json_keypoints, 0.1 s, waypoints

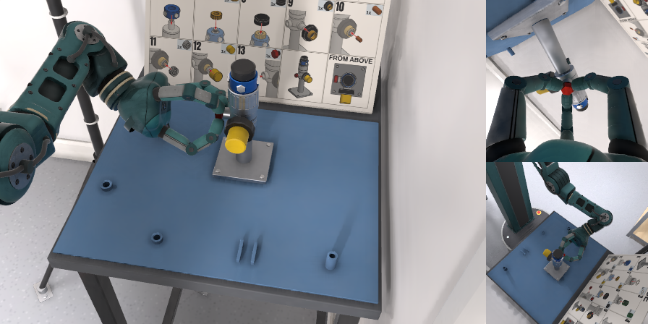R 554 -198 102, 6 -100 0, 59 3 81, 16, tips 0 -16 137, 15 9 137, -13 8 138. Base. Camera 14 -358 613, 65 16 -74, 23 -97 -1
{"arm": {"points": [547.6, -78.3, 101.4, 543.6, -198.7, 87.1, 564.9, -197.5, 116.1], "thumb": [0.0, -16.5, 136.8], "index": [14.8, 8.5, 137.3], "middle": [-13.4, 7.7, 137.8]}, "base": [0.0, 0.0, 0.000]}

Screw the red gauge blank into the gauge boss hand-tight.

{"arm": {"points": [547.2, -79.8, 101.2, 548.2, -199.9, 92.3, 559.4, -199.3, 110.1], "thumb": [0.0, -11.6, 132.1], "index": [5.3, 3.0, 129.6], "middle": [-4.0, 2.3, 129.2]}, "base": [-0.1, 0.0, 0.000]}
